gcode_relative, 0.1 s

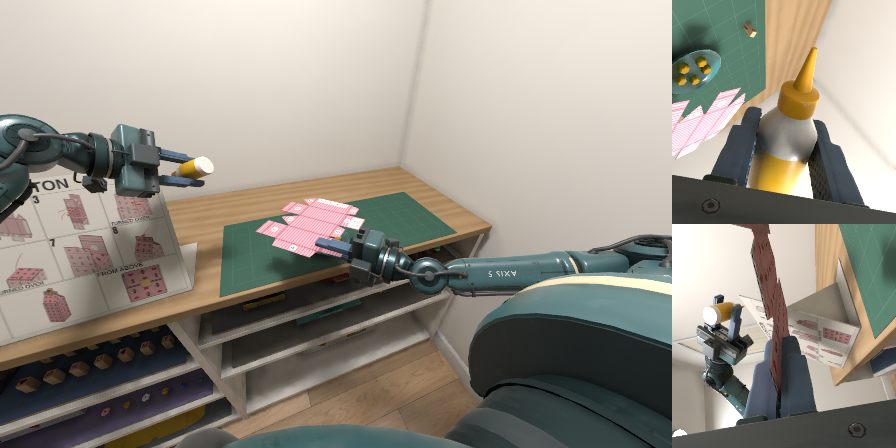R 433 -180 939, 78 62 0, 1 0 -100, 0. L 634 14 1062, 36 -80 -48, 64 -16 75, 35. Base. Camera 107 -41 1250, 72 -38 -59, -47 -89 0

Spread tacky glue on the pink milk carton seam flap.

T1 G91 G1 X0.0 Y23.6 Z10.1 A-0.3 B-0.5 C4.4 S0.1
T2 G91 G1 X-3.6 Y12.9 Z9.0 A-1.7 B8.3 C3.8 S31.4
